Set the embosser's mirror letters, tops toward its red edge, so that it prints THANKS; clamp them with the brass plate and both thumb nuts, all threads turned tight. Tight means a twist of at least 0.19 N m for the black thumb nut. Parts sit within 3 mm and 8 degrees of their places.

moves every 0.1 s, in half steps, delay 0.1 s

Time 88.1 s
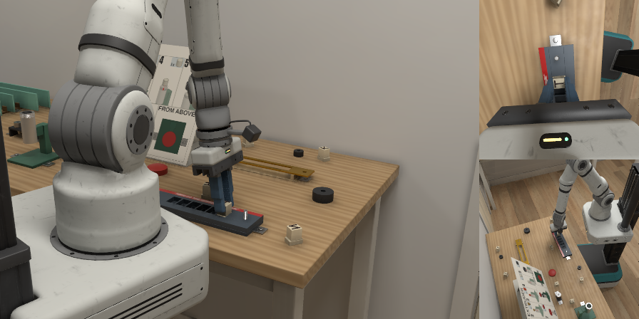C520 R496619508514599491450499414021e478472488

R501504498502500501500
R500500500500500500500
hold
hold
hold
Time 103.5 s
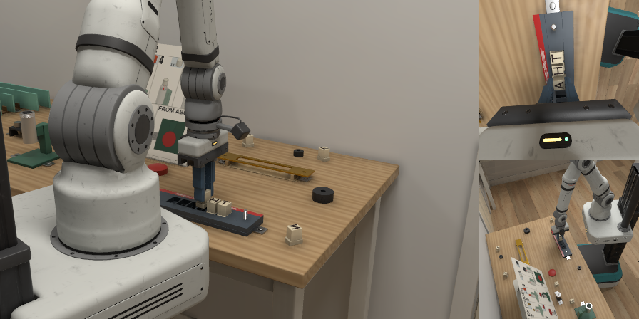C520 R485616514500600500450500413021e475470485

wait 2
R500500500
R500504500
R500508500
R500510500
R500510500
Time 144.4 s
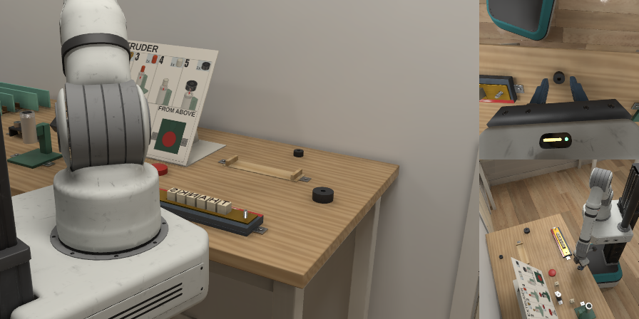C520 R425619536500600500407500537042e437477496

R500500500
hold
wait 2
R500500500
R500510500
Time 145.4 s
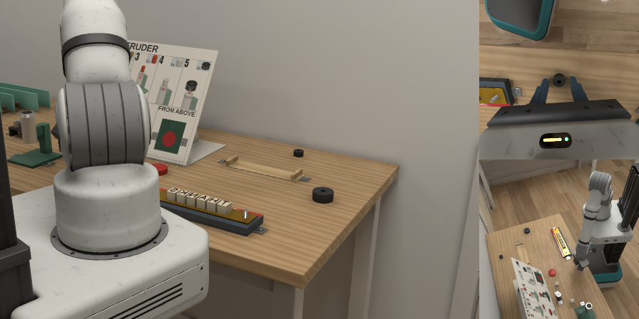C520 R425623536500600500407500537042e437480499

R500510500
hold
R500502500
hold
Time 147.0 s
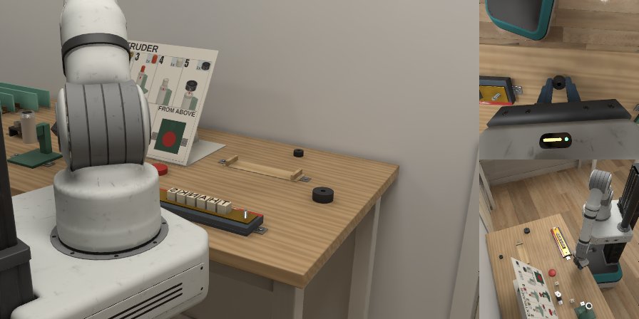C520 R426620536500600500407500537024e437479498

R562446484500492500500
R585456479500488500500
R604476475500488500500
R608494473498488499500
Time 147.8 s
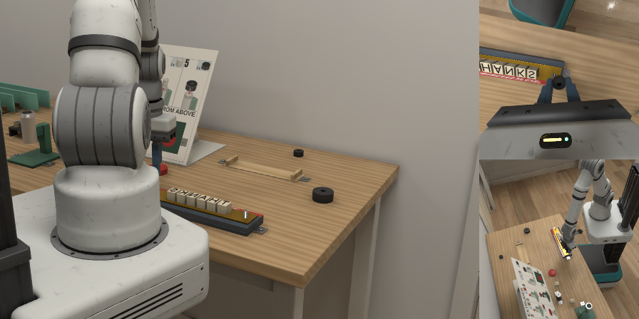C520 R456611530499600500403499525024e456469488

R511518496
R503514500
R500510500
hold
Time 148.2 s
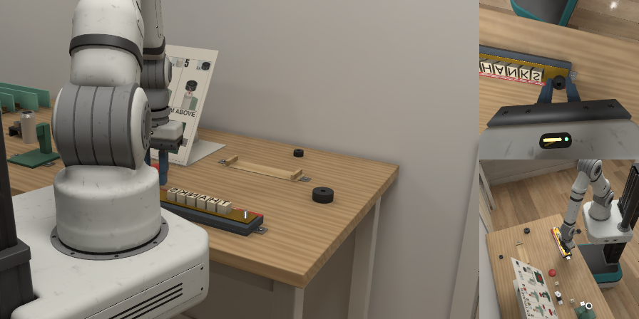C520 R459615529500600501403500524024e458471491

R500500500
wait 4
R500500500
hold
R500502500
hold
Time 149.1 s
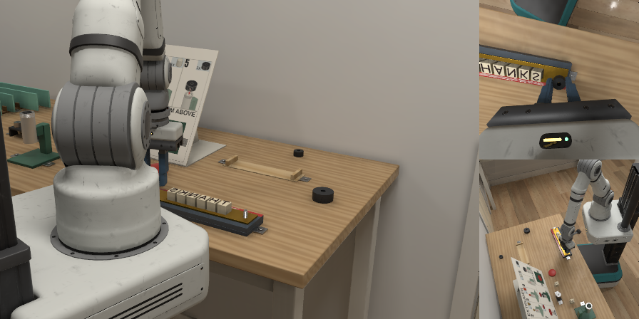C520 R459615529500600501403500524024e458471491

hold
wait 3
R500502500
R500506500
R500510500
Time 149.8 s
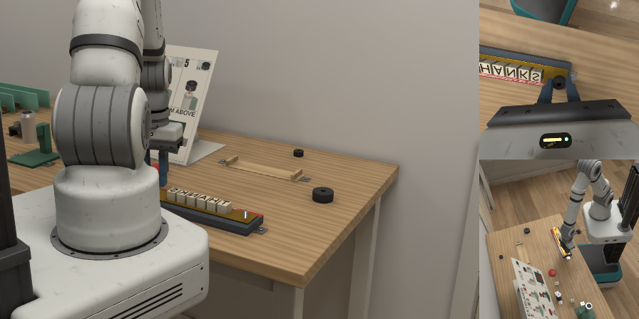C520 R459616529500600501403500524024e458472491

R500512500
R500512500
R500512500
R500510500
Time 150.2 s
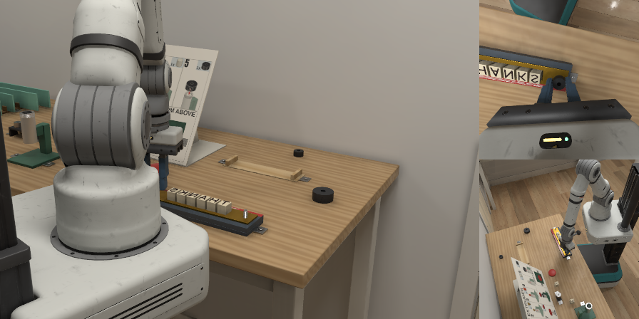C520 R459618529500600501403500524024e458473494

hold
hold
R502504501498550499500
R502504501500600500500
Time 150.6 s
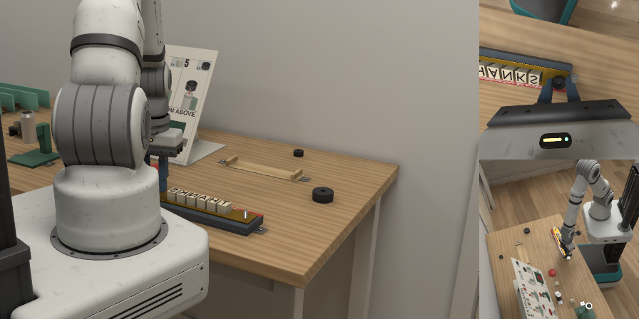C520 R459619529500600501403500525024e458474494

R502504501500628500500
R502504501500630500500
R502504501500632500500
R502504501500632500500
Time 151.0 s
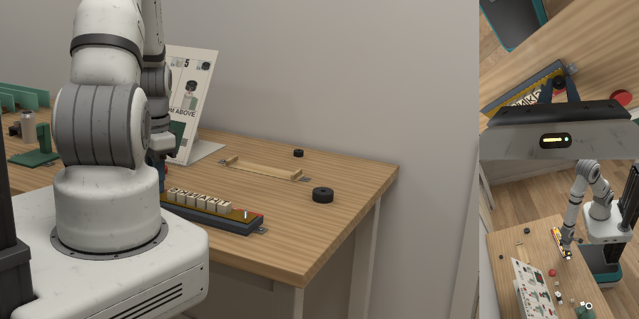C520 R459619529500600500456500590024e458474494

R502504501500632500500
R502504501500632500500
R502504501500632500500
R502504501500632500500
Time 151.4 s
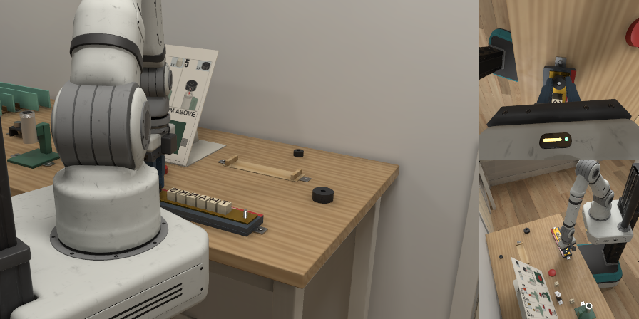C520 R459619529500600500532500595024e458474494

R502502501500632500500
R502502501500632500500
R502502501500632500500
R502502501500632500500
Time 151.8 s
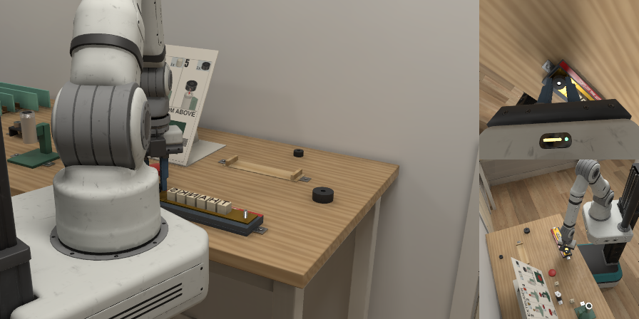C520 R459619528500600500597500523024e458474494

R502502501498632499500
R502502501498632499500
R502502501500630500500
R502502501501630498500
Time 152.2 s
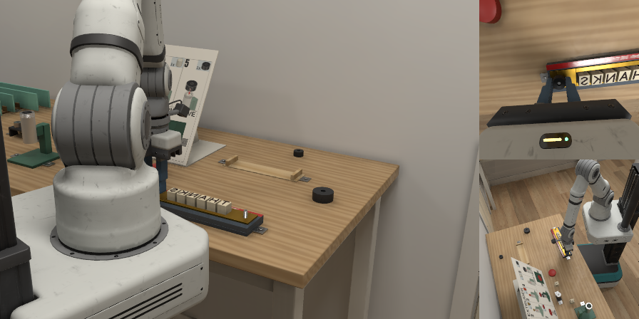C520 R459619529500600500578500438024e458474494

R502502501500632497500
R502502501500632500500
R502502501500632500500
R502502501500632500500
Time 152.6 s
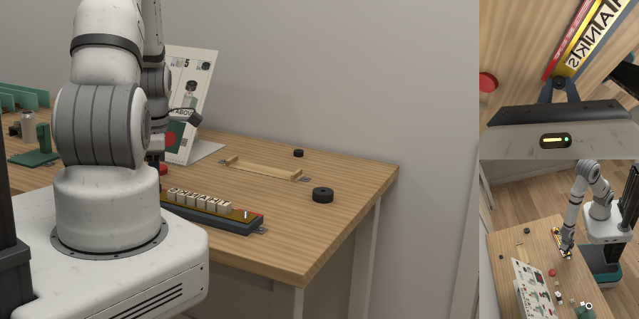C520 R459619529500600500500500400024e458474495

R502502501500632500500
R502502501500632500500
R502502501498632499500
R502502501498624499510
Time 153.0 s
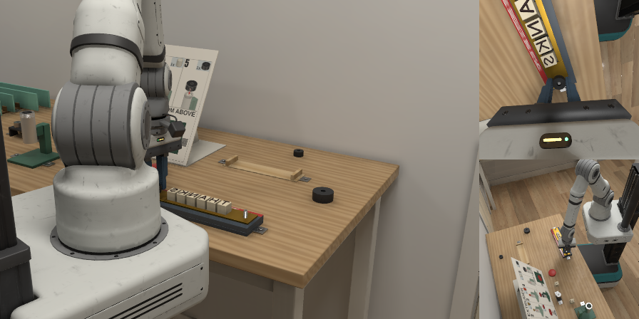C520 R459619529500600500429500429024e458474495

R502502501500582500509
hold
hold
R500498500500492500500
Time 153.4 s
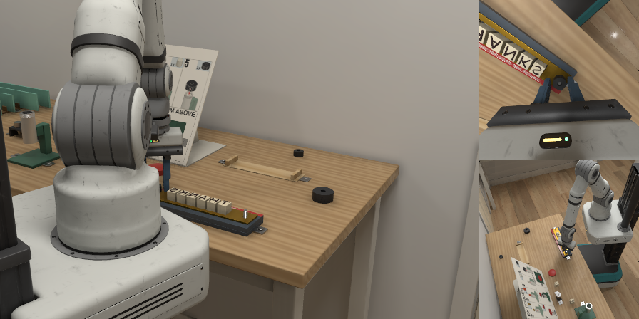C520 R459619529500600500402500481033e458474495

R500498500500450500500
R500500500500404500500
R498500499500376500500
R498500499500372500500
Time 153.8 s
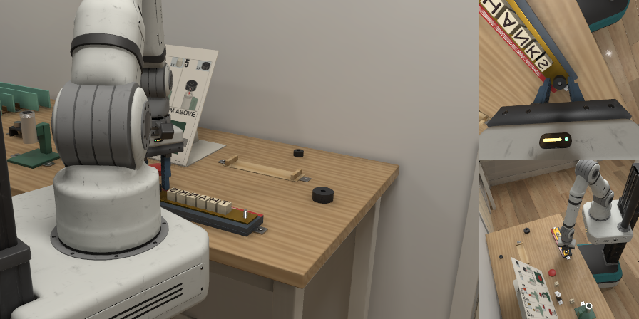C520 R459619529500600500419500442033e458474495

R500500500500370500500
R500500500500370500500
R500500500500370500500
R500500497500370500500
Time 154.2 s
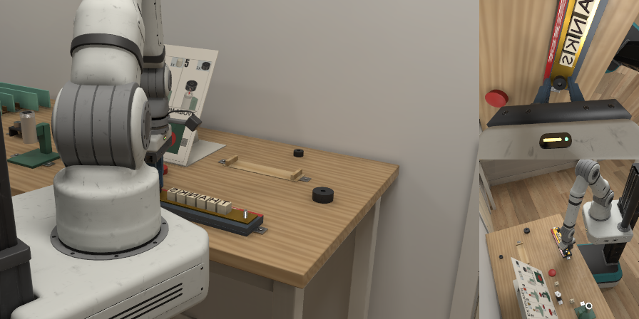C520 R459619529500600500495500400033e458474495

R501500498500370500500
R500500500500370500500
R500498500500370500500
R500498500500370500500
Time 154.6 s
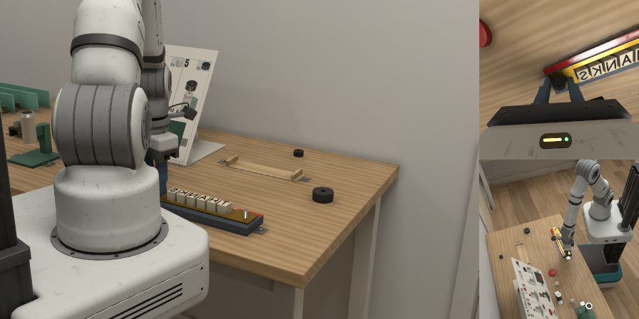C520 R459619529500600501575500434033e458474495

R500500500500370500500
R500500500498370499500
R500500500498370499500
R500500500500370500500
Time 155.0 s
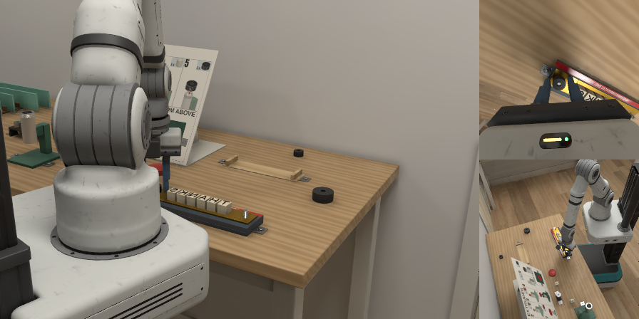C520 R459619529500600500598500517033e458474495

R503500500499370502500
R503500500499370502500
R500500500500370500500
R498500499500370500500
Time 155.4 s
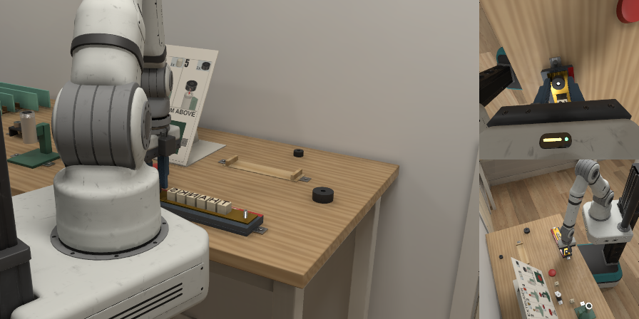C520 R459619529500600500548500588033e458474495

R500500500500370500500
R500498503500370500500
R500500500500370500500
R500500500500370500500
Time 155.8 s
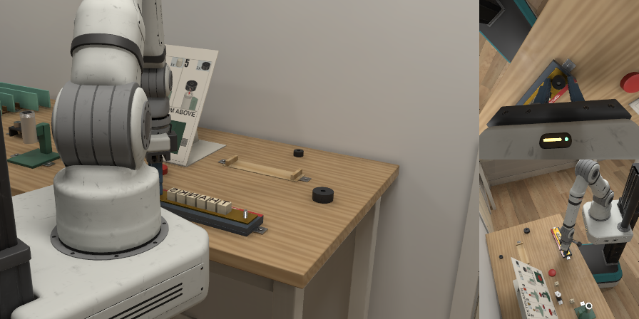C520 R459619529500600500461500592033e458474495

R500500500500370500500
R500498500500378500467
R498500499500420500500
R500500500500466500500
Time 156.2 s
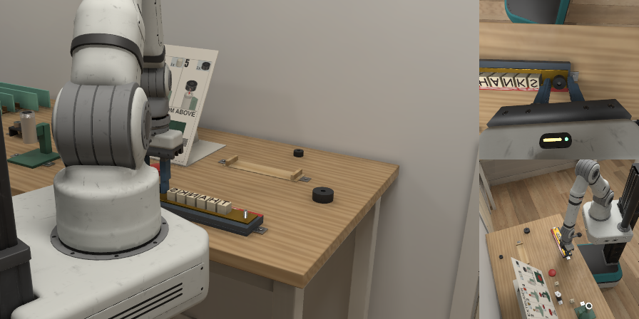C520 R459619529501600500405500531031e458474495

hold
hold
hold
R500500500500550500500
R502500501500600500500
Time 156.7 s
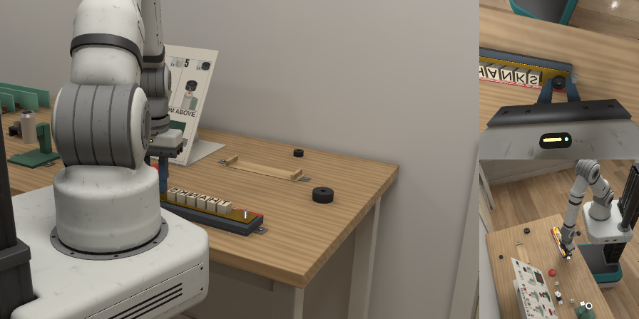C520 R459619529500600500403500524025e458474495

R502500501500628500500
R500500500500630500500
R500500500500630500500
R500500500501630498500
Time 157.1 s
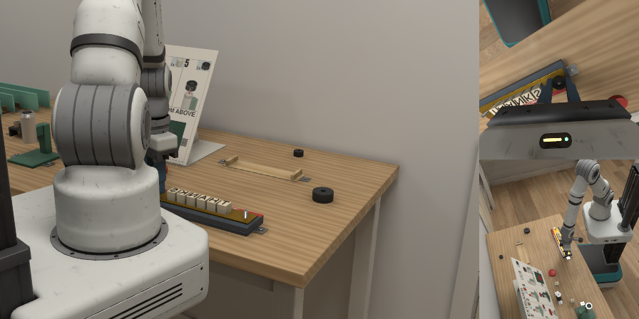C520 R459619529500600500447500585025e458474495

R500500500501630498500
R500500500500630500500
R500500500500630500500
R502500501501630498500
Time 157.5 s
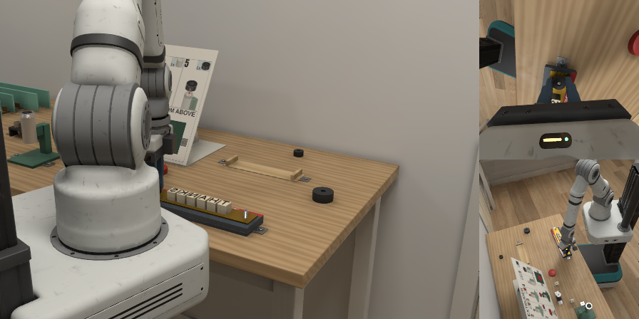C520 R459619529500600500533500594025e458474495

R502500501501630498500
R502500501501632498500
R502500501501632498500
R502500501501630498500
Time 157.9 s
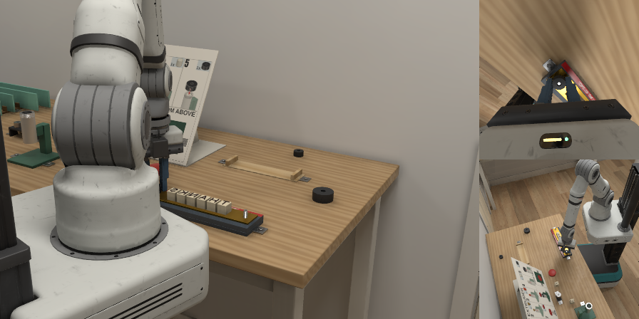C520 R459619528500600500590500543025e458474495

R502500501501630498500
R502500501500630497500
R502500501500630497500
R502500501501630498500
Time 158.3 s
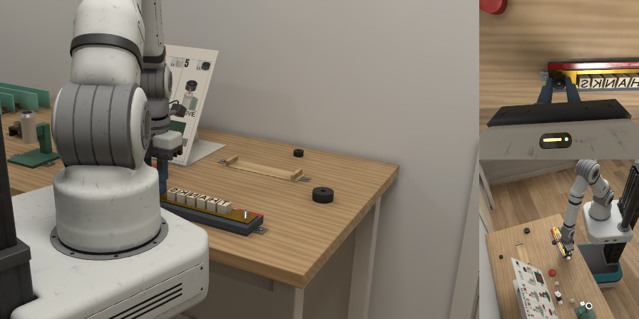C520 R459619528500600500584500446025e458474495

R502500501500630500500
R502500501500630500500
R502500501500630500500
R502500501498630499500
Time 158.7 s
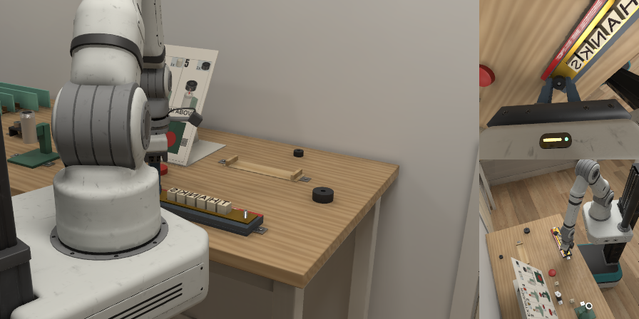C520 R459619529500600500511500401025e458474495

R502500501498630499500
R502500501498630499500
R502500501501630498500
R502500501501622498510
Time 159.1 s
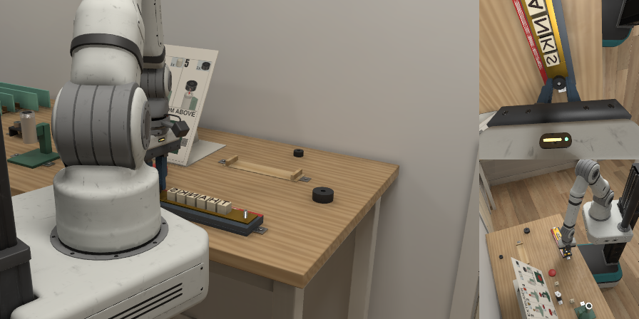C520 R459619529500600500429500430025e458474495

R502500501500580500508
R502500501500534500500
hold
R500500497500490497500
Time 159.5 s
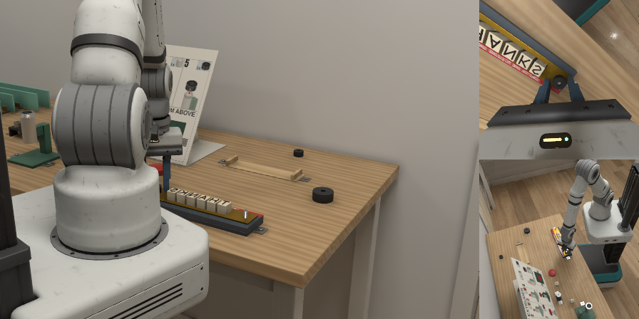C520 R459619529500600500402500481034e458474495

R498500499500448500500
R500500500500404500500
R500500500500376500500
R500500500500370500500
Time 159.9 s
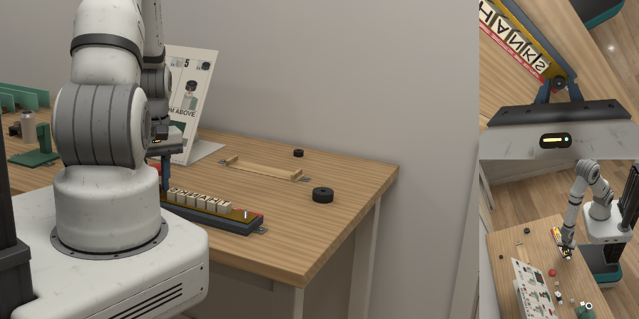C520 R459619529500600500413500450033e458474495

R498500499500370500500
R500500500500370500500
R500500500500370500500
R500498500499370502500
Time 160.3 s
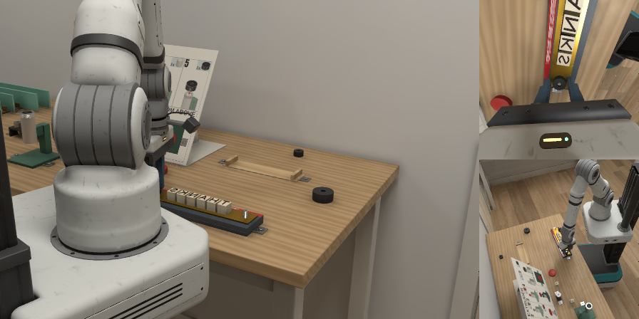C520 R459620529500600500484501401033e458474495

R501500498499370502500
R501500498500370500500
R500500500500370500500
R500498500500370500500
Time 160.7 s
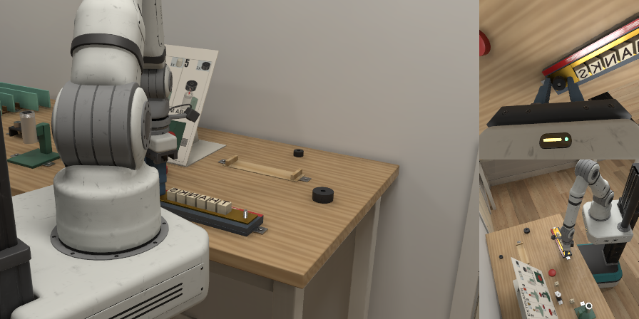C520 R459620529500600500568500426033e458474495

R500500500500370500500
R501500498500370500500
R500500500500370500500
R500500500500370500500
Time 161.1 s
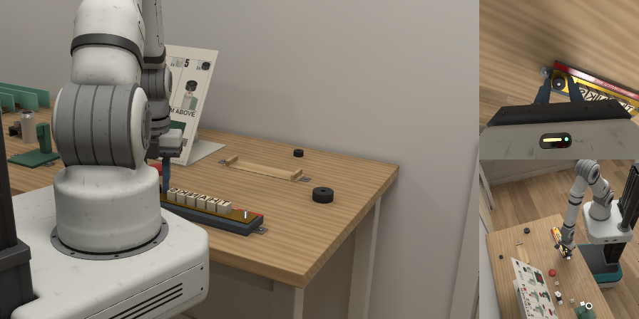C520 R459620529500600500600500507033e458474495

R500500500500370500500
R500500500500370500500
R500498500500370500500
R500498500500370500500
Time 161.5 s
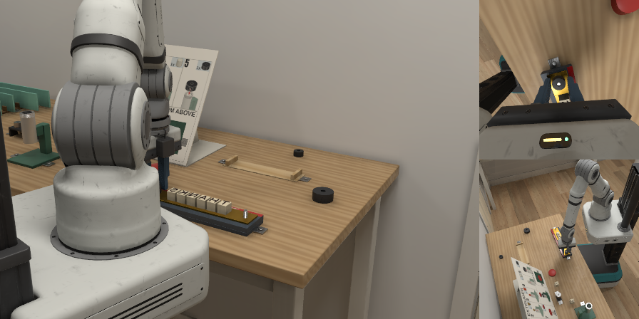C520 R459620529500600500566500576033e458474495

R500500500500368500500
R500500500500368500500
R500500500500370500500
R500500500500370500500
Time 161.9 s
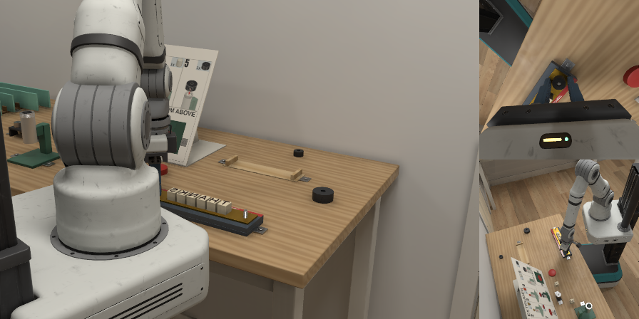C520 R459619529500600500481500598033e458474495

R500500500500370500500
R500500500500378500467
R500500500500420500500
R500500500500466500500
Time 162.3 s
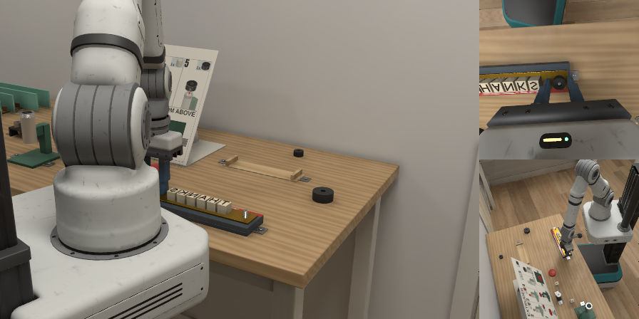C520 R459620529500600500412500547033e458474495

hold
hold
hold
R500500500500550500500
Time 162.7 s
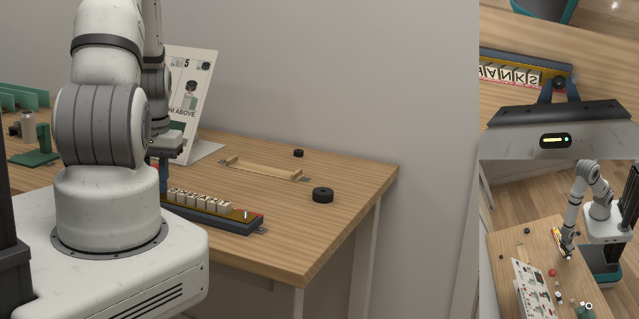C520 R459620529500600500403500523025e458474495

R501500498500600500500
R501500498500628500500
R500500500500630500500
R500500500500630500500
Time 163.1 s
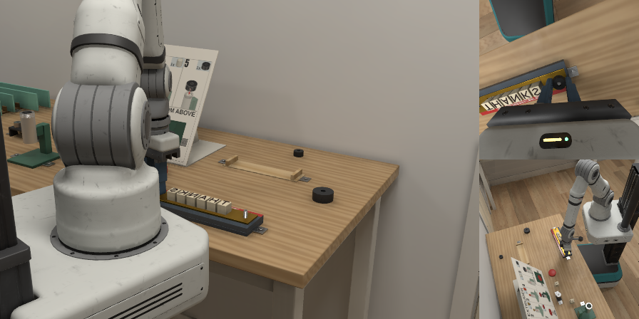C520 R459620529500600500437500578025e458474495

R500500500500630500500
R500500500501630498500
R500500500501632498500
R500500500500632500500
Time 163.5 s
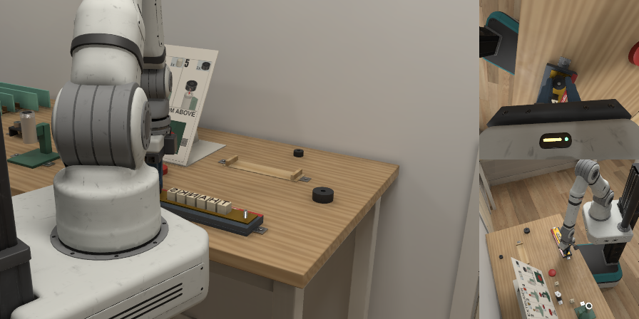C520 R459620529500600500522500598025e458474495

R500500500500630500500
R499500502501630498500
R500500503501630498500
R500500503501630498500
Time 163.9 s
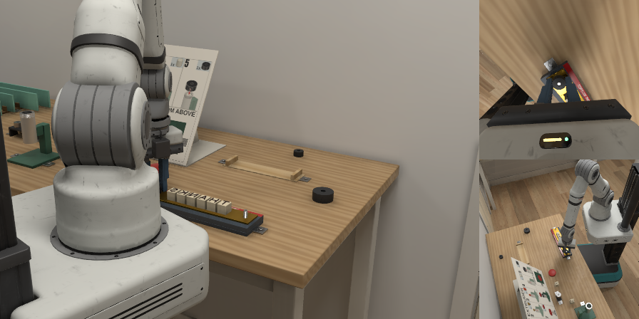C520 R459620528500600500590500544025e458474495

R500500503501630498500
R500500503501630498500
R502500501501630498500
R502500501501630498500
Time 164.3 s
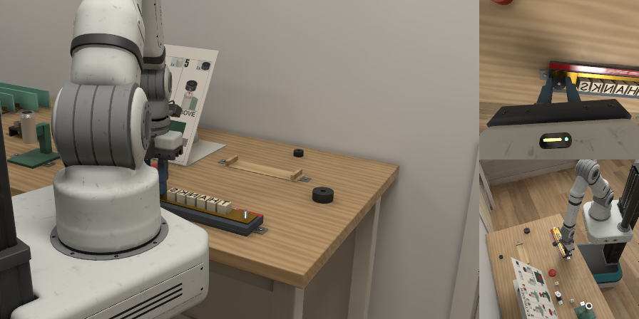C520 R459620528500600500590500457025e458474495

R502500501498632499500
R502500501498632499500
R502500501498630499500
R502500501500630497500
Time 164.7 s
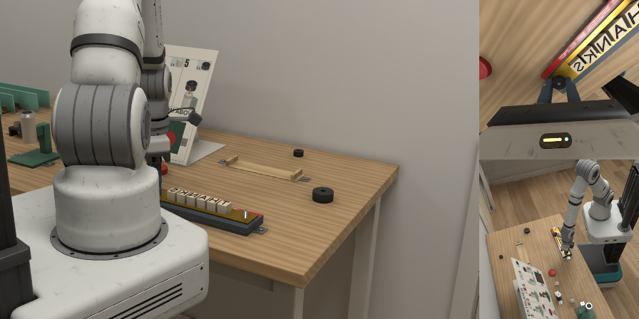C520 R459620529500600500532500405025e458474495

R502500501500630497500
R503500500500630500500
R503500500500630500500
R503500500500630500500
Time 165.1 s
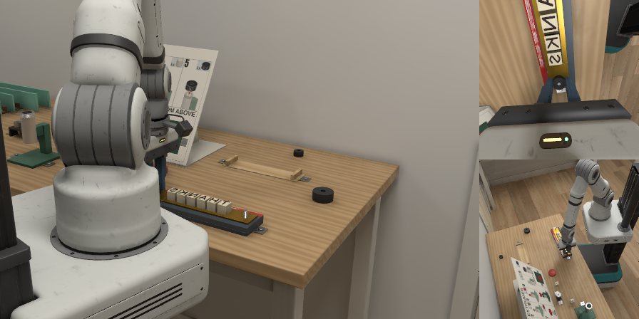C520 R459620529500600500437500422025e458474495

R503500500500622500510
R503500500500580500508
R501500498498534499500
hold
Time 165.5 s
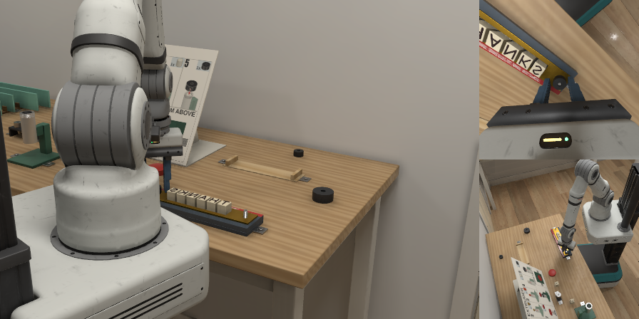C520 R459620529500600500402500480035e458474495

R499500502500492500500
R500500500500450500500
R500500500500404500500
R498500499500376500500
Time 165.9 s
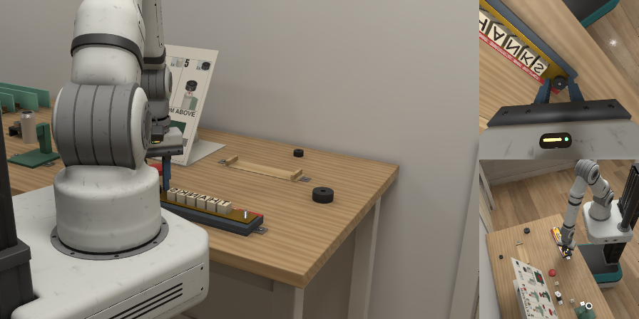C520 R459620529500600500408500460033e458475496

R498498499500370500500
R500498500500370500500
R500500500499370502500
R500500500499370502500
